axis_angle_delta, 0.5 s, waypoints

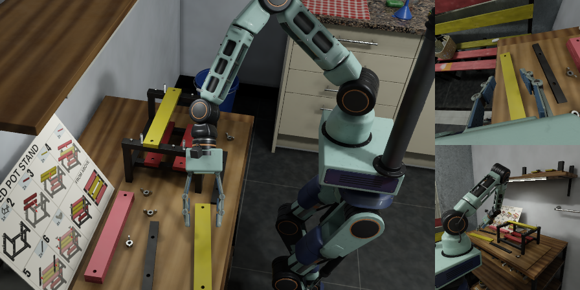R 400 363 113, -14 70 -70, 98 19 -1, 67. Base. Camera 279 1202 1064, 9 -77 -64, -99 -16 5

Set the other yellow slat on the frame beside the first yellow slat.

position: -0.5 1.4 -3.0; rotation: -0.69 -0.70 -0.21 0.2
base: 0.0 0.0 0.0
